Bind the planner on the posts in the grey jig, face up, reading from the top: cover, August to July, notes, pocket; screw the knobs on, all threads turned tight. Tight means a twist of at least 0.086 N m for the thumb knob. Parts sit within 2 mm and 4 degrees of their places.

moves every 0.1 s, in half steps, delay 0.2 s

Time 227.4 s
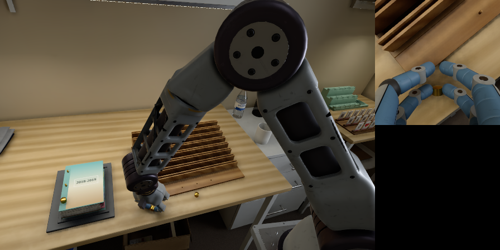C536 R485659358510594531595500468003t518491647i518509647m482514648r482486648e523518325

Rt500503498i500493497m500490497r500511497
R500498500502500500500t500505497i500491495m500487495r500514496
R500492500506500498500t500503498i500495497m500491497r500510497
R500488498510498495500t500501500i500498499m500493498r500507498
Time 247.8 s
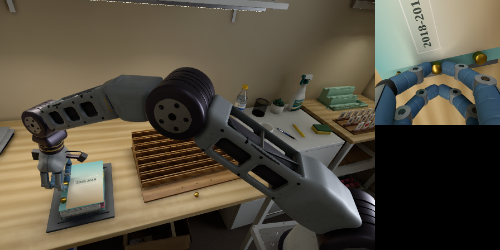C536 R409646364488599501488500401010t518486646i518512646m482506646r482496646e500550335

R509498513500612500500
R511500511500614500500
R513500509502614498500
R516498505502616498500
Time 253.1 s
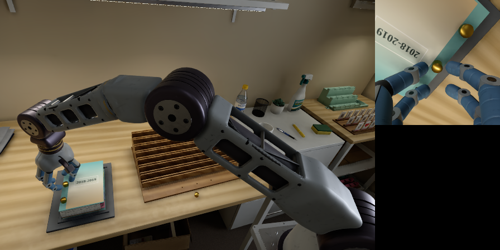C536 R410645366489599504460500408023t519480647i518519647m482519646r482481647e500549335

R503500486500386500500t500505500i500495500m500496500r500505500
R505500486500388500500t500505500m500496500
R507500487498388500500t500505500i500495500m500496500r500505500
R507500489498400500500t500501500i500495500m500496500r500505500
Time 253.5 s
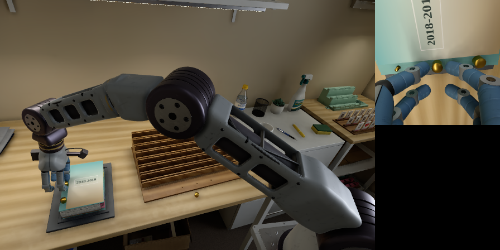C536 R410645362490599494551500414016t519484647i518516647m482516646r482484647e500550336

R506504494498442500500t500499500i500499500m500496500r500505500
R502506498m500496500r500505500
R500504500500498500500m500496500r500505500
Rm500496500r500505500
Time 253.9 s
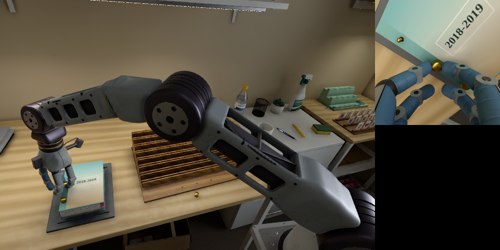C536 R411645360494599489585500447014t519484647i518514647m482512646r482489647e499553337

R500500500m500495500r500505500
Rm500495500
Rt500503499i500497499m500498499r500503499
Rt500508497i500489496m500491495r500510495
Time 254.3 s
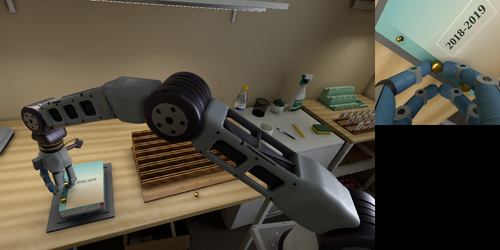C536 R411646360494599489585500447014t519484647i518515647m482508647r482494647e499553337

R498500502500516500500t500513494i500482492m500484491r500517490
R494500506502560500500t500514494i500480491m500482490r500519489
R493500511502598500500i500480491m500482491
R493500513502612500500
R495500514502614500500
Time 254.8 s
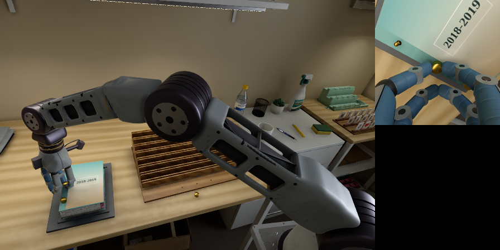C536 R410646362490599493557500418011t518486646i518513646m482506646r482496646e500551337

R499500516502614500500
R503500516500614500500
R505500516500614500500
R509500513502614500500
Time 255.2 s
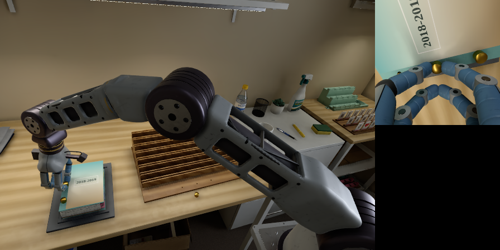C536 R409646365488599503475500403011t518486646i518513646m482506646r482496646e500549335

R511500511502612500500
R513500509502612500500
R515500507500616498500
R516500505500618498500
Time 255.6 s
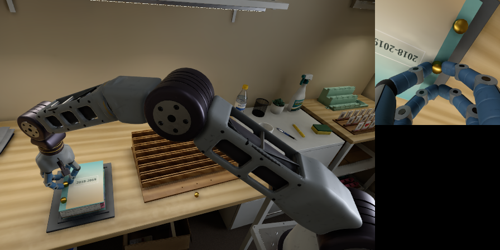C536 R411646368493599510416499445011t518487646i518513646m482506646r482496646e500550334

R516500501502618500500
R516500495502618500500
R516498493500618500500
R513500489500620500500
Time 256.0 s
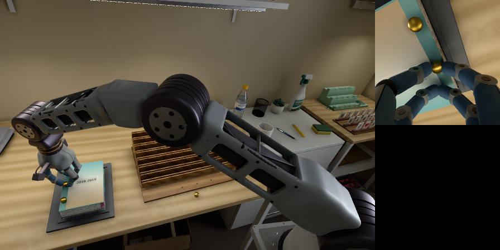C536 R415646368505599511409500540011t519487646i518513646m482506646r482496646e498554334

R509500487500620498500
R507498485500618498500
R503498484502618500500
R501500484502618500500
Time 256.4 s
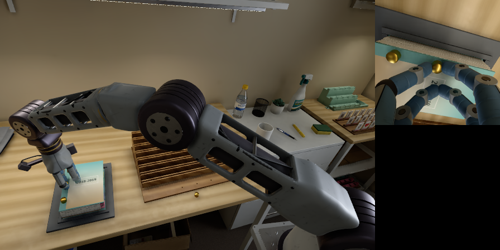C536 R417646366511599504464500593011t519486646i518513646m482506646r482496646e497557335

R497500484500618500500
R493500486500618500500
R489500489502620500500
R487498491502620500500
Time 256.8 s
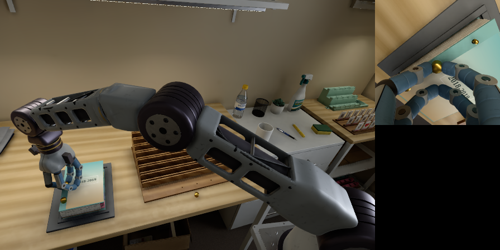C536 R417646362510599494550500587011t519487646i518513646m482506646r482496646e497558337

R485498493500618500500
R484500497500616500500t500511496i500483493m500485493r500516492
R488500499500592500500t500505498i500493497m500493497r500507497
R492498501502558500500t500499500i500500501m500500501r500499500
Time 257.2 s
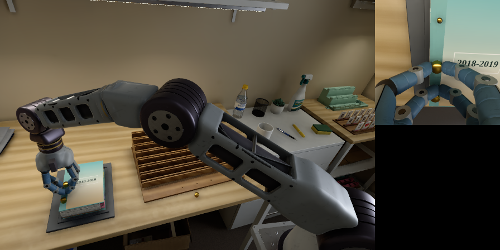C536 R414646360502599488599500516011t518487646i518513646m482506646r482496646e498555338

R496500500502528500500i500501500m500501500
hold
Rt500499499i500500499m500501499r500500499
Rt500498499i500502499m500502499r500498499
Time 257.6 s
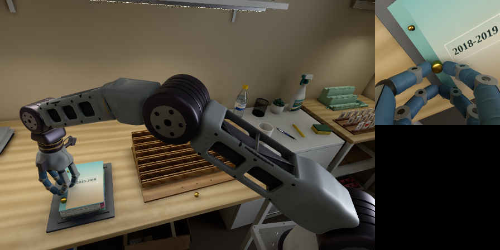C536 R413646360497599488597500477014t518485646i518515647m482508646r482494647e499554337

Rt500494500i500506500m500507500r500493500
Ri500506500m500510501r500489501
Rt500497501i500504500r500489501
R500500500500498500500i500501500
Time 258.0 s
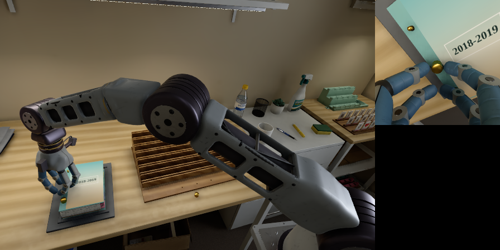C536 R413646360497599488597500478024t518480646i518519647m482514646r482488646e499554337

R506498500498462500500t500502500i500499500
R512494499498418500500m500501500
R514496503498394500500t500501500m500501500
R514498505500388500500
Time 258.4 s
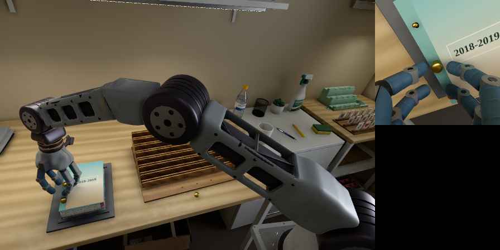C536 R414645360502599488598500518023t518481646i518520646m482519647r482481647e498555337

R513500509500386500500
R511498509498386500500
R509502511498388500500
R505500514498388500500
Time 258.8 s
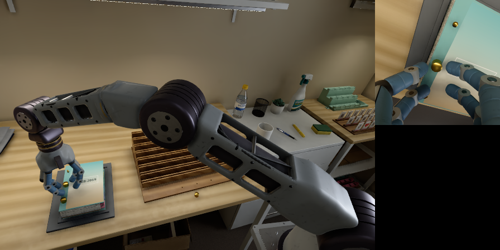C536 R417645362510599492560500580023t518480647i518520646m482519647r482481647e497557337

R503500516500388500500
R501500516500388502500
R497500514498386500500
R493500513498386500500
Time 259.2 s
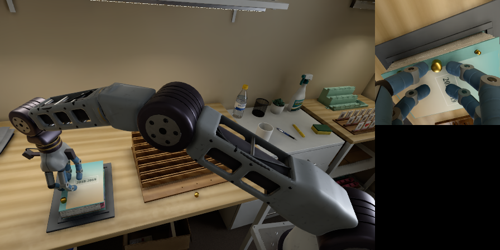C536 R418645365511599502480500598023t518480647i518520646m482519647r482481647e497556335

R489500511500388500500
R489498509500388502500
R488502507500388500500
R486500503500388500500
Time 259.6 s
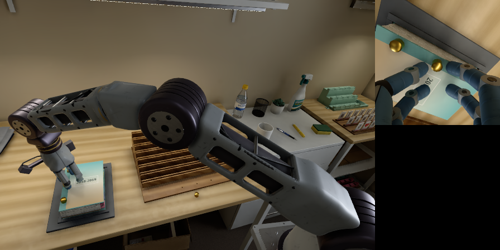C536 R415645368506599510413500550023t518480647i518520646m482519647r482481647e498554334

R484500499498386500500
R486498497498386500500
R488500495498388500500
R487500493500388500500
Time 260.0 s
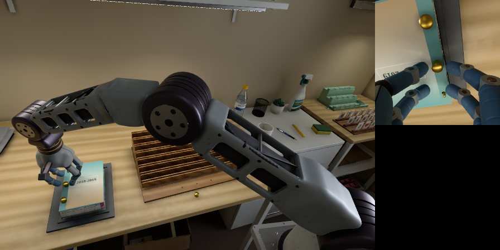C536 R412645368496599511405500467023t518480647i518520646m482519647r482481647e499551334

R489500491500388502500
R493500488498386502500
R495500486498386500500
R497500486500388500500t500501500m500499500r500501500
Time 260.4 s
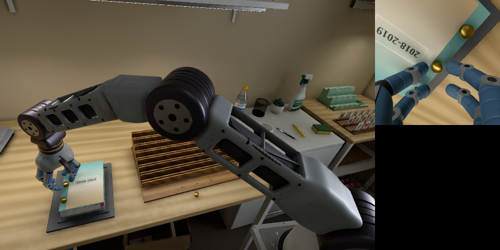C536 R410645365488599503472500404023t518480647i518520646m482519647r482481647e501549335

R501500486500388500500t500504500i500496500m500495500r500505500
R505500486498386500500t500505500
R507500485498386500500t500505500i500495500m500495500r500505500
R509500489498390500500t500505500i500495500m500495500r500505500
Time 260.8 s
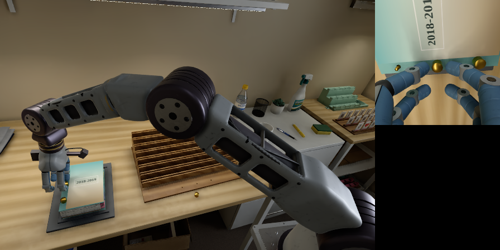C536 R410645362489599495544500410017t518484647i518517646m482516647r482484647e500550336

R506502494500426500500t500499500i500495500m500495500r500505500
R502506496500470500500t500499500i500495500m500495500r500505500
R500506498i500500499m500494500r500506500
R500504500i500501500m500494500r500506500
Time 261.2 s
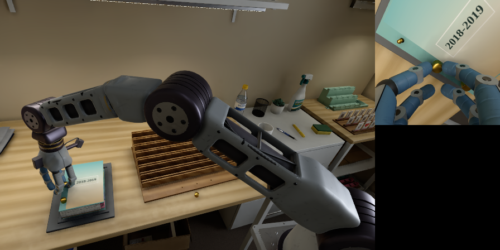C536 R411645360494599490585500447014t518484647i518514647m482511647r482490647e500552337

Rt500503499i500496499m500498499r500502499
Rt500508497i500488496m500492495r500508495
Rt500513495i500481492m500485491r500515491
Rt500514494i500478490m500482490r500518490
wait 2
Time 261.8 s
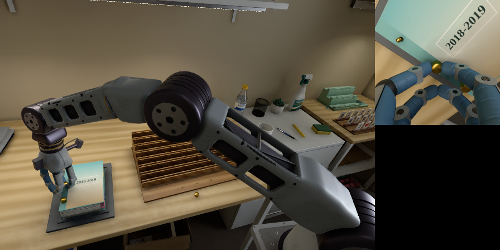C536 R411646360494599490585500447011t518486646i518512646m482505645r482495645e499552337

R500500500500504500500
R496500504500540500500
R491500509500586500500
R491500513500610500500
R493500515502614500500
R497500516502614500500
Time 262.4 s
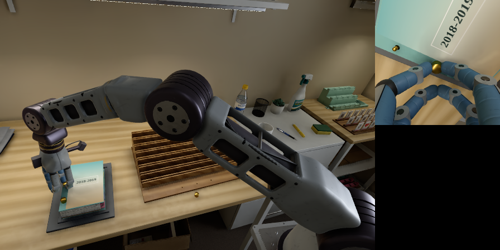C536 R410646362489599494546500411010t518486646i518512647m482505645r482495645e500551337

R501500516500612500500
R503500516500612500500
R505500516502614498500
R509500513502614498500
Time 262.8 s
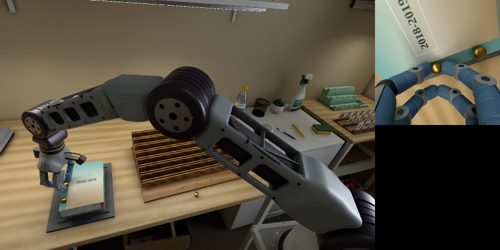C536 R409646365488599503474499404010t518486646i518513647m482505645r482495645e500549335

R513500511502614500500
R515500509500614500500
R516500505500616500500
R516500503502618498500
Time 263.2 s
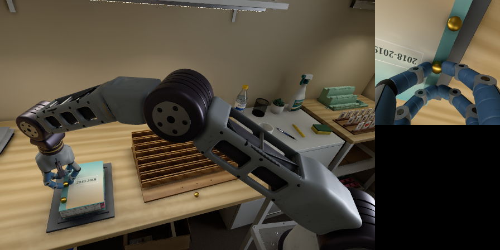C536 R412646368494599511410500457010t518487646i518513647m482505645r482495645e499551334

R516500499502618498500
R516500495500618500500
R515500491500618500500
R511500489500620498500
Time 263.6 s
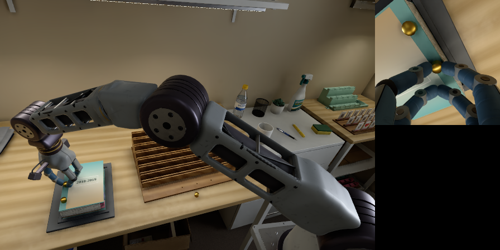C536 R415646368505599511409500542010t519486646i518513647m482505645r482495645e498554334

R509500485500620498500
R507500484500618500500
R503500484500618500500
R499500484500620498500
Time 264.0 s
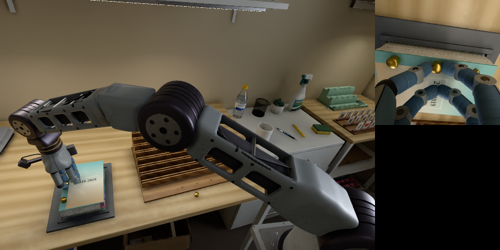C536 R418646365511599501487500599010t519486646i518512647m482505645r482495645e497557336

R495500484500620498500
R491500487500618500500
R489500489502618500500
R487500491502618500500
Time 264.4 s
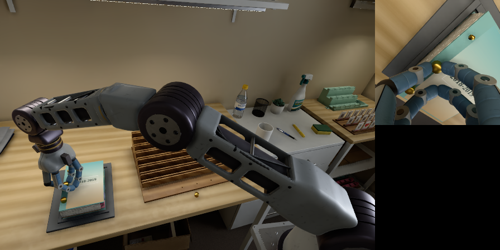C536 R417646362509599492561500579010t518486646i518512647m482505645r482495645e497557337

R485500493500618500500
R486500497500604500500t500507497i500488495m500491496r500509496
R490500499500572500500t500501500i500499500m500499500r500501500
R494500498500540500500t500499500i500501500m500501500r500499500
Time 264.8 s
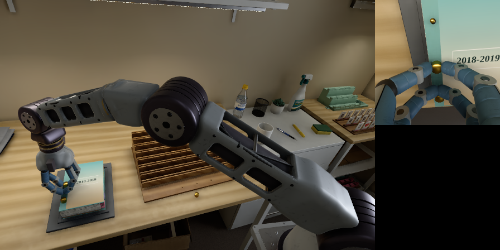C536 R414646360500599488600500504010t518486646i518512647m482505645r482495645e499554338

hold
Rt500499499i500500499m500500499r500500499
R500500500500500500500t500499500i500500499m500501500r500499500
Rt500495500i500504500m500504500r500496500
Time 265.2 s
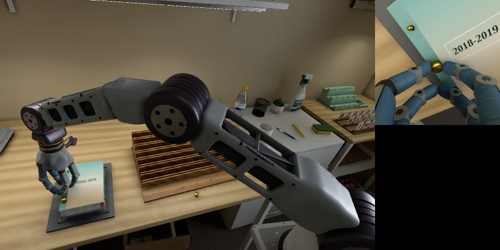C536 R413646360497599488597500478015t518484646i518515647m482507645r482493645e499554337

Rt500494500i500506500m500510501r500490501
Rt500496500i500505500m500510501r500490501
Rt500499500i500502500m500508501r500492501
R504498500500478500500t500502500
R510496499500434500500r500498500
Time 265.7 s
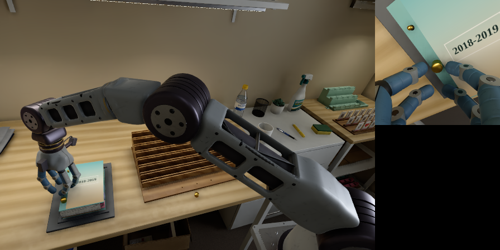C536 R413646360497599488597500478025t518479646i518520647m482516646r482484646e499554337

R512496501498400500500t500501500
R514498503498390500500
R513500507500388500500
R511498509500386500500
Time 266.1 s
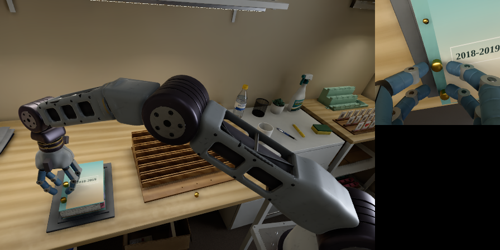C536 R415645360503599488595500530023t518481646i518520647m482519647r482481646e498556337

R509500511500386500500
R509500513498388500500
R505502514498388500500
R501500516500388500500
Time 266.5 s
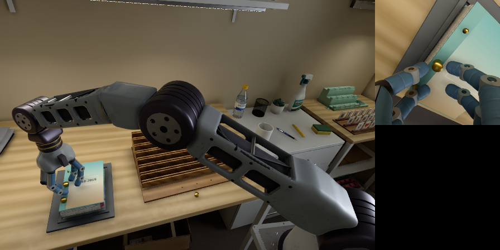C536 R418645363511599496530500595023t518481646i518520647m482519647r482481646e497557336

R497500514500388500500
R495500514500388500500
R493500513498388500500
R489498511498386500500
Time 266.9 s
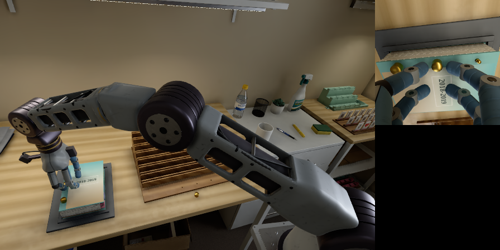C536 R417645366511599505458500591023t518481646i518520647m482519647r482481646e497556335

R486500507500386500500
R486500503500388502500
R486500501498388502500
R486500501498388500500
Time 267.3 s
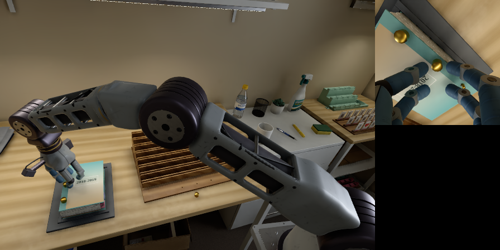C536 R415645368504599512404500528023t518481646i518520647m482519647r482481646e498552334

R486500497500388500500
R487500493500386500500
R489498491498386500500
R491502489498388500500
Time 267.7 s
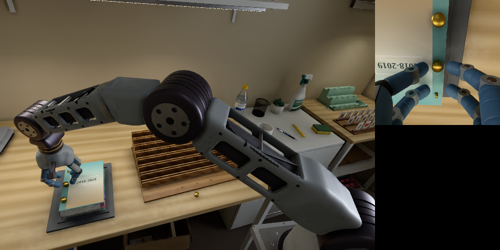C536 R411645368493599510415500447023t518481646i518520647m482519647r482481646e500550334

R493500486498388500500
R497500486498388500500
R499500486498386502500t500502500i500497500m500497500r500503500
R503500486498386502500t500504500i500495500m500495500r500505500
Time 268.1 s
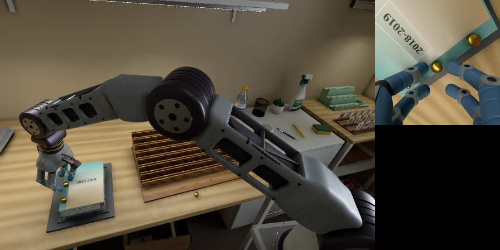C536 R409645365488599502484500401023t518481646i518520647m482519647r482481646e500549336

R507500485500388500500t500504500i500495500m500495500
R509500487500388500500t500504500i500495500m500495500r500505500
R507500491498408500500t500504500i500495500m500495500r500505500
R504504496498452500500t500499500i500495500m500495500r500505500
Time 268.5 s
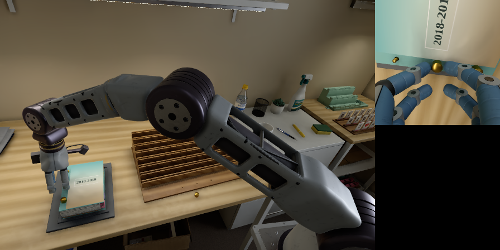C536 R411645361491599492563500423015t518484646i518515647m482515647r482485646e500551337

R502506498t500499500i500499500m500495500r500505500
Rm500495500r500505500
Rm500495500r500505500
Rt500502499i500495498m500497499r500502499
